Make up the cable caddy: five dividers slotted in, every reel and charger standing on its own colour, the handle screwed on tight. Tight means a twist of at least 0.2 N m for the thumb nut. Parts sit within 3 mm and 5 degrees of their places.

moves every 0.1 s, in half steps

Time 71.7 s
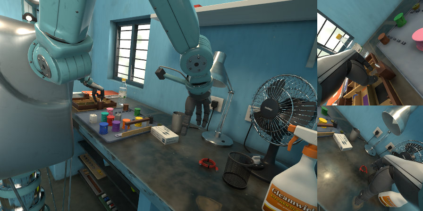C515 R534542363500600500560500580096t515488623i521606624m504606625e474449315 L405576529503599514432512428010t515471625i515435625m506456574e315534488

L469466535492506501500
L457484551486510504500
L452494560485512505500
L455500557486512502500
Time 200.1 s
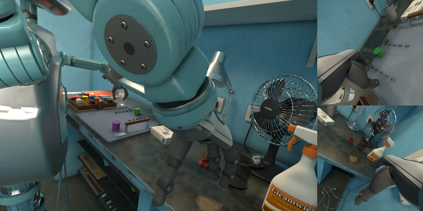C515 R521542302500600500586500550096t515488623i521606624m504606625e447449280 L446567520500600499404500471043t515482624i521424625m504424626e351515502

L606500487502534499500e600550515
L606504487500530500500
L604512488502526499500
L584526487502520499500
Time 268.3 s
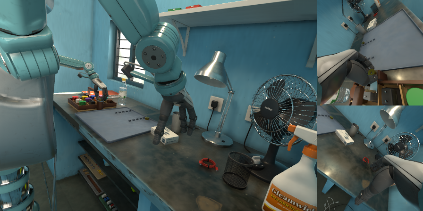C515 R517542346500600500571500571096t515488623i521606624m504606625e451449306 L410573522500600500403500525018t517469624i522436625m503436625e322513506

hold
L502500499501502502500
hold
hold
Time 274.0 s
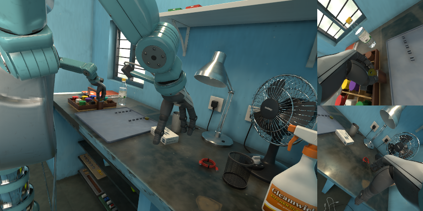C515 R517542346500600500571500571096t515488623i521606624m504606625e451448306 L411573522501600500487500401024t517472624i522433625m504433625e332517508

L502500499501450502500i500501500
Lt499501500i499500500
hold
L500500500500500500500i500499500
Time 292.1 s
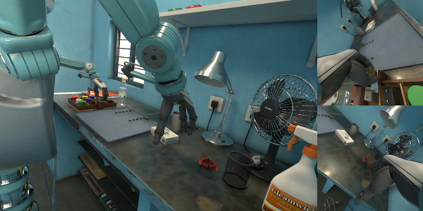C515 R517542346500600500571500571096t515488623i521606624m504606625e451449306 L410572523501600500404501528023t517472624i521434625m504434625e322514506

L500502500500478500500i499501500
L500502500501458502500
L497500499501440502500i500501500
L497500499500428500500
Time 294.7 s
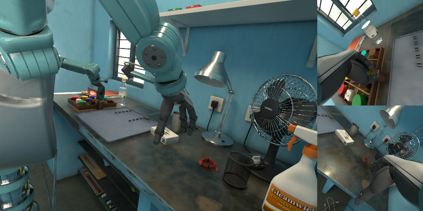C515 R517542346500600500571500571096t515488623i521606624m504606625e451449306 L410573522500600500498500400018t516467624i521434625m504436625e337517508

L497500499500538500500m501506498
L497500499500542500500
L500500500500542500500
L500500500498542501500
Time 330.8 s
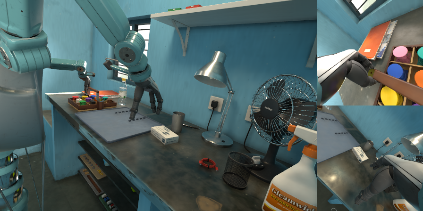C515 R496542382500600500560500580096t515488623i521606624m504606625e436448333 L368572565500600500519500402024t515473624i521434625m505435625e303524518

L497500497500502500500t500497500i500502500
L497500497500520500500t500497499i499502499m500501500
L497500499500542500500t500494498i499504498m500503499
L497502499498572501500t501492498i499506498m500504499
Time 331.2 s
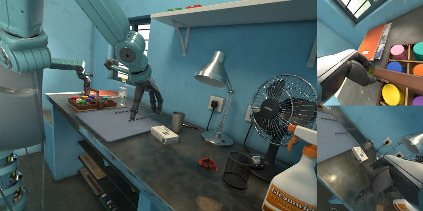C515 R496542382500600500560500580096t515488623i521606624m504606625e436449333 L368572565500600501504501400021t515470624i521434625m504435625e298524517

L499500498497596499500t500492498i500507498
L498500496499604498500t500491498i500508498
L498502496499600498500t500492498e454476489
L498500496500594500500
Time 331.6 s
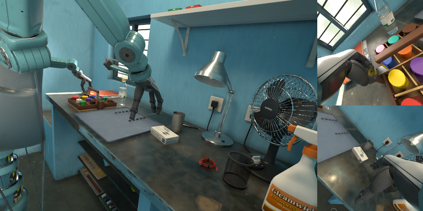C515 R496542382500600500560500580096t515488623i521606624m504606625e436448333 L367572565500600500438500421019t515469624i521434625m504436625e286520515

L499500498500588500500m500503499
L499502498499586498500
L497502499497588499500
L497500499500590500500
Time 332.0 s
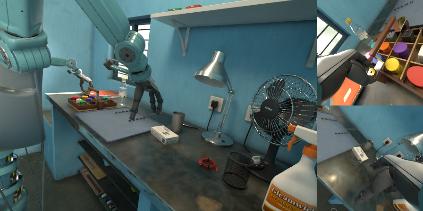C515 R496542382500600500560500580096t515488623i521606624m504606625e436448333 L367572565500600500404500474019t515469624i521434625m504435625e289520516

L499500498500576500500
L501500497500544500500
hold
hold
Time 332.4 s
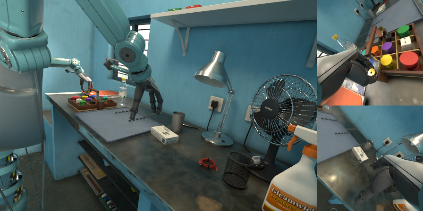C515 R496542382500600500560500580096t515488623i521606624m504606625e436448333 L367572565500600500400500509019t514470624i521435625m504436625e297522517

L500500500500500500500
hold
hold
hold
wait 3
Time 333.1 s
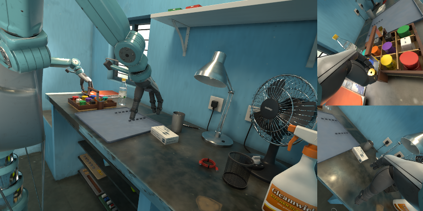C515 R496542382500600500560500580096t515488623i521606624m504606625e436448333 L367572565500600500400500509019t515470624i521435625m504436625e297522517

hold
hold
L499500498500478500500t501495499i500504499m500502500
L500500496500456500500t500499500i500501500m500501500
L498500496501434502500t500501500i500499500m500499500
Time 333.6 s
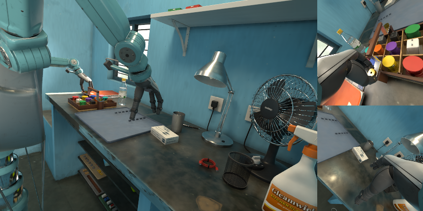C515 R496542382500600500560500580096t515488623i521606624m504606625e436448333 L367572565500600500401500488021t513471624i521435625m504435625e292522517

L499502498500420500500t501501500i500498500m500498500
L500502500500414500500t501501500
L502500499499416498500e484504494
L502500499500416500500e499526494
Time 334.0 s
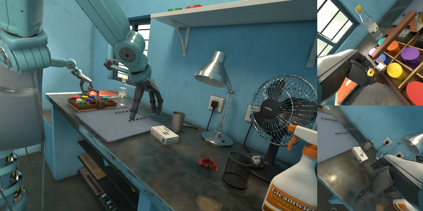C515 R496542382500600500560500580096t515488623i521606624m504606625e436448333 L367572565499600499425499433024t514472624i521432625m504432626e286520515

L501500502500406500500m500502499
L502500504502394499500
L503498503502388499500m500502499
L501498502502388499500
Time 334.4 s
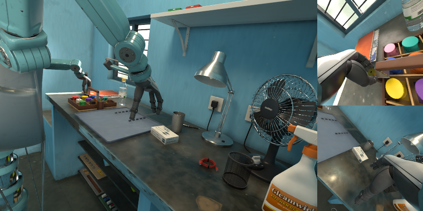C515 R496542382500600500560500580096t515488623i521606624m504606625e436448333 L368572565501600500492500400024t514472624i521432625m504434625e294526516

L500498500501418502500
L500500500501462502500t500501500m500499500
L500500500i500501500
hold
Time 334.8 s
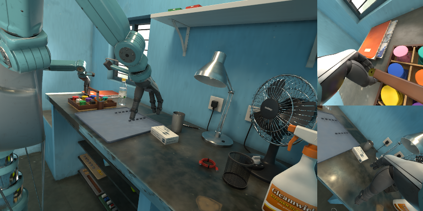C515 R496542382500600500560500580096t515488623i521606624m504606625e436448333 L368572565500600500519500402025t514473624i521433625m504433625e302528517

Lt501499500m500500501
L502500499t501496500i500505500m500504501
hold
Lt500499500i500501500m500500499
Lt501495499i499503499m500500499
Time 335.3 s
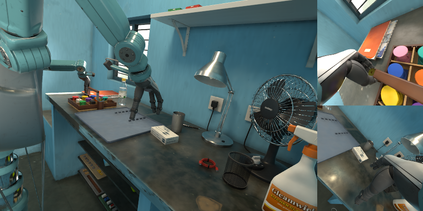C515 R496542382500600500560500580096t515488623i521606624m504606625e436448333 L368572565500600500519500402021t515471624i521434626m504435625e303528517

Lt501491498i499505498m500501499
Lt501490497i499507498m500502499
L500500500500516500500t501490497i500508498m500504499
L500500500500536500500
L500500500500566500500t501490497
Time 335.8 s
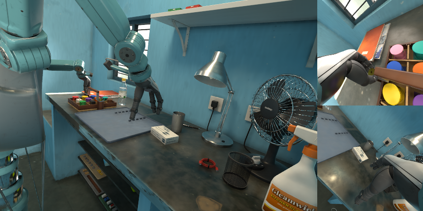C515 R496542382500600500560500580096t515488623i521606624m504606625e436448333 L368572565500600500501500400019t515470624i521435625m504436625e300528516

L499500498498594501500
L499500498499606498500i499508498
L499500498499606498500e450476491
L499500498499600498500m501503499
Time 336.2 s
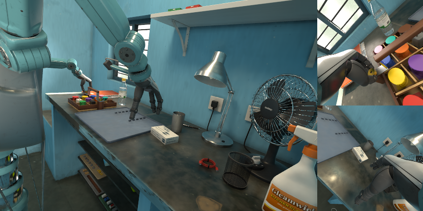C515 R496542382500600500560500580096t515488623i521606624m504606625e436448333 L367572565500600500432500427019t515469624i521435626m503436625e287524514

L499500498500592500500
L500500500500588500500
L500500500500590500500
L500500500500594500500
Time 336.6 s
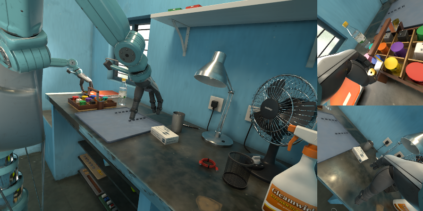C515 R496542382500600500560500580096t515488623i521606624m504606625e436448333 L367572565500600500401500483019t515470624i521435625m504436625e290524515

L499500498500576500500
L501500497500538500500
L501500497500512500500
hold
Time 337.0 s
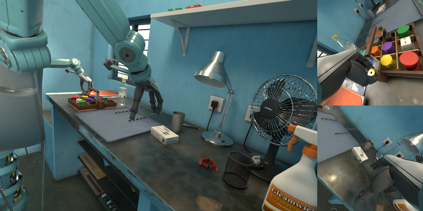C515 R496542382500600500560500580096t515488623i521606624m504606625e436448333 L367572565501600500400501509019t515470624i521436625m504436625e297525517

hold
hold
L501500497500478500500t500494499i500503499m500501500e477492497
L501500497500454500500t500499500i500499500m500501500
L499500498501434502500t500501500m500499500
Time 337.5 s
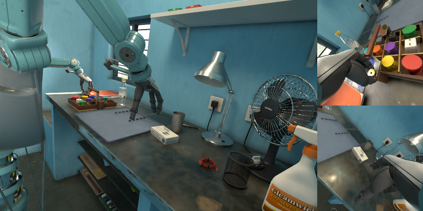C515 R496542382500600500560500580096t515488623i521606624m504606625e437448333 L367572565500600500400500494020t515471624i521436625m504435625e293524516

L500500500501420502500t501502500i500498500m500498500
L500502500500414500500i500498500
L502502499499412498500t500501500e485520491
L502500499501410497500e506538493
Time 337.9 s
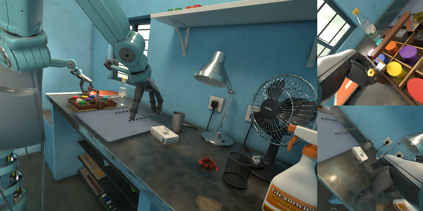C515 R496542382500600500560500580096t515488623i521606624m504606625e437448333 L368572565499600500421499438024t515472624i521433625m504433625e286524514

L501500502500400500500
L501498502500390500500m500501499
L501498502500386500500
L501498502503390501500
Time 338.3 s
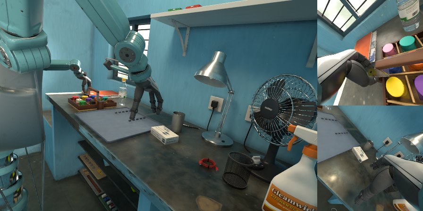C515 R496542382500600500560500580096t515488623i521606624m504606625e436448333 L368572565501600499486499401025t515473624i521432625m504433625e295530515

L503498501501428502500
L502500499501470502500m500499500
hold
hold
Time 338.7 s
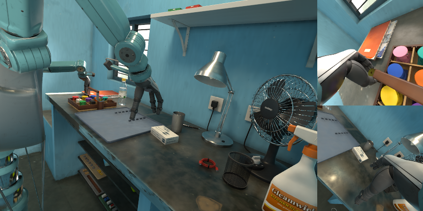C515 R496542382500600500560500580096t515488623i521606624m504606625e436448333 L368572565500600501519500402025t515473624i521433625m504433625e304532516

Lt500499500m500501501
Lt500496500m500504501
hold
Lt500499500i500502500m500500499
Lt500496499i500504499m500501499
Lt501492497i500507498m500503498
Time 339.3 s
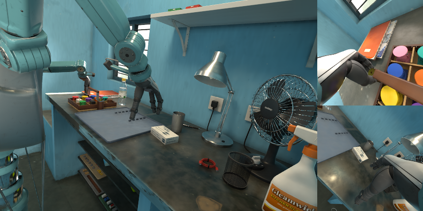C515 R496542382500600500560500580096t515488623i521606624m504606625e436448333 L368572565500600500519500402021t515470624i521434625m504434625e304532516

L500500500500502500500t501494498i500505499m500503499
L500500500500520500500t500494499i500505499m500503499
L499500498500542500500
L499500498498572501500
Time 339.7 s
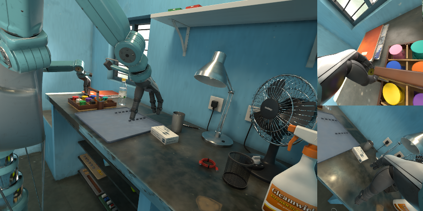C515 R496542382500600500560500580096t515488623i521606624m504606625e436448333 L368572565500600500498500400019t516469624i521435625m504435625e300532515

L499500498498598501500t500493498i500505499m500503499e429476492
L499500498499608498500t500492498i500506499
L497500499499608498500t500490497i499507498m501504499
L497500499499604498500e475478498
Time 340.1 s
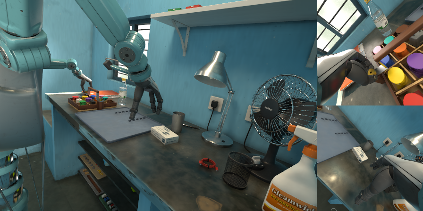C515 R496542382500600500560500580096t515488623i521606624m504606625e437448333 L368572565499600500429499430018t516468624i521436625m504435625e287527514

L498500501499596498500
L498500501499592498500
L499500503500592500500
L501500502502590499500
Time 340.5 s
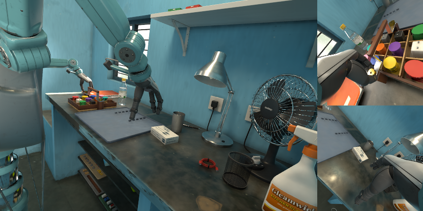C515 R496542382500600500560500580096t515488623i521606624m504606625e437448333 L367572565499600500401499490018t516469624i521436625m504435625e292526515

L500500500501560497500
L502500499500526500500
hold
Lt499491497i500504499m500503499
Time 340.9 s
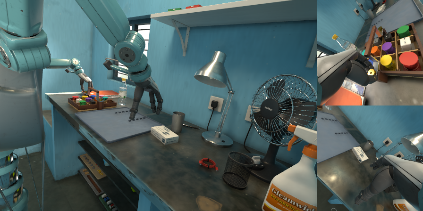C515 R496542382500600500560500580096t515488623i521606624m504606625e437448333 L367572565500600500400500509018t516469624i521436625m504436625e298526517

L502500499500498500500t499492498m500502499
L502500499500480500500t500497500i500501500m500501500
L502500499500458500500t501500500i500499500m500499500
L500500500500436500500t500501500i500498500m500499500
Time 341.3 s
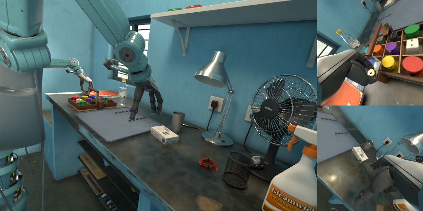C515 R496542382500600500560500580096t515488623i521606624m504606625e437448333 L368572565500600500401500489021t516471624i521436625m504434625e294527516

L501500502500420500500i500498500m500498500
L500500500500412500500
L502500499502410499500
L502500499501408497500t501500500
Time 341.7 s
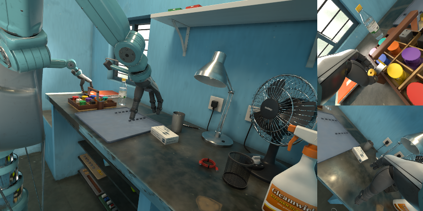C515 R496542382500600500560500580096t515488623i521606624m504606625e437448333 L368572565499600500427500432023t516472624i521434625m504433625e287526514

L503500501499400498500
L501500502500392500500
L501500502500386500500
L501500502500390500500
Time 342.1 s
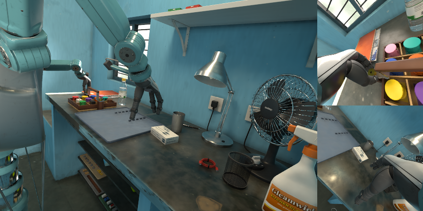C515 R496542382500600500560500580096t515488623i521606624m504606625e437448333 L368572565501600500496500400024t516472624i521433625m504433625e295530515

L500500500501428502500
L500500500501470502500e528498505
hold
hold
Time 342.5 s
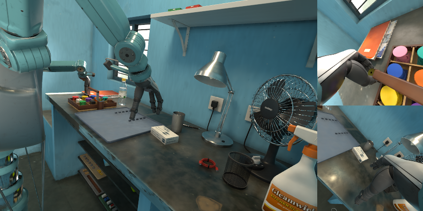C515 R496542382500600500560500580096t515488623i521606624m504606625e437448333 L368572565501600500519500402024t516472624i521433625m504433625e303531516

Lt499498500i500499500m500502500
Lt499496500m500505500
Lm500505500
Lt500497499i500502500m500501499
Lt500493498i500505499m500501498
Lt500490497i500507498m500503498
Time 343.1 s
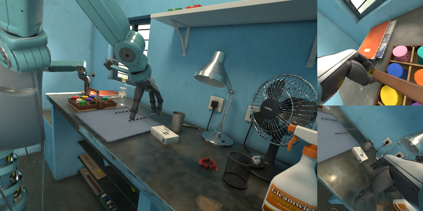C515 R496542382500600500560500580096t515488623i521606624m504606625e437448333 L368572565500600500519500402020t516469624i521433625m504434625e303531516

L500500500500502500500t500492498i500505499
L500498500500520500500t500494498
L500498500500542500500
L499500498500572500500
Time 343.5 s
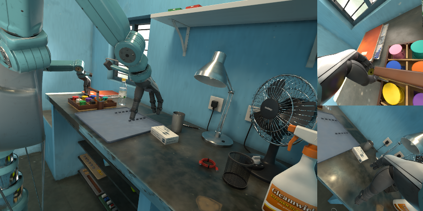C515 R496542382500600500560500580096t515488623i521606624m504606625e437448333 L368572565500600500497500400019t516469624i521435625m504434625e300530516

L497500499500596500500
L497500499500604500500t499493498
L497500499499602498500t499492498i499505499m500504499e454474494
L498500501499598498500t499491498
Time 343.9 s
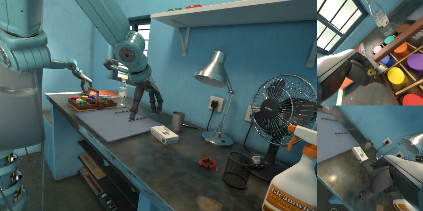C515 R496542382500600500560500580096t515488623i521606624m504606625e437448333 L368573565499600500431499428018t517468624i521435625m504434625e287526514

L498498501499594498500
L498498501499592498500m501504499
L499500503499592498500i500506498
L499500503500592500500
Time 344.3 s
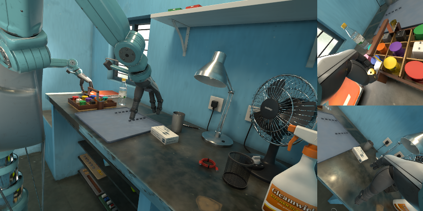C515 R496542382500600500560500580096t515488623i521606624m504606625e436448333 L367572565500600500401500487018t517468624i521435625m504435625e290526515

L501500502500568500500
L502498499499532498500
L502498499t497490497i500505499
Lt497491497i500504499
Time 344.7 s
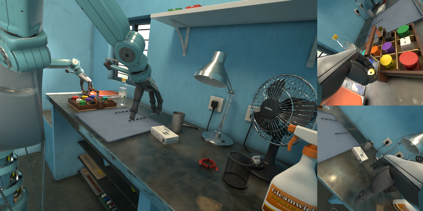C515 R496542382500600500560500580096t515488623i521606624m504606625e436448333 L367572565501600500400501509018t517468624i521436625m504435625e297526517

Lt497495498i500502499m500502499
L502500499500484500500t499497500i500501500m500501500
L502500499500464500500t501500500i500499500m500499500e467494495
L500500500500442500500t501500500
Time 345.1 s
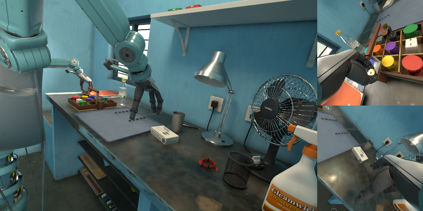C515 R496542382500600500560500580096t515488623i521606624m504606625e436448333 L367572565500600500400500491021t516471625i521435625m504434625e294526516

L500500500500424500500t501501500i500498500m500498500
L502502499500416500500i500498500
L502500499500410500500e481512491
L502500499499406498500
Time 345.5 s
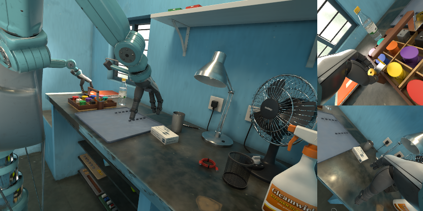C515 R496542382500600500560500580096t515488623i521606624m504606625e437448333 L368572565499600500424500435024t517471625i521433625m504432625e286525514

L503500501499400498500t500501500i500501500
L502500504500392500500
L501500502500386500500m500501500
L501498502500386500500
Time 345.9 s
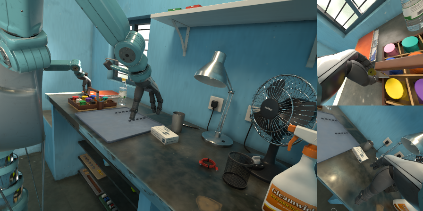C515 R496542382500600500560500580096t515488623i521606624m504606625e436448333 L368572565501600500492500400024t517472625i521433625m504432625e294530515

L501498502501418502500t500501500
L500500500501462502500
hold
hold
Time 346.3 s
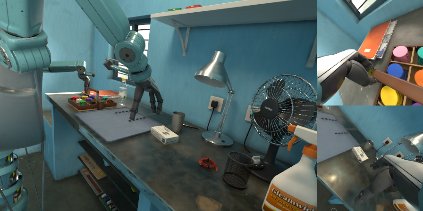C515 R496542382500600500560500580096t515488623i521606624m504606625e436448333 L368572565501600500519500402025t517473625i522433625m504433626e303532516

Lt499498500i500499501m500502500
Lt499499500m500501500
Lt499495499i499502499m500502499
Lt500492498i499505498m500503499
Lt500489497i499507498m500504499
Lm500503499
Li500507499m500503499
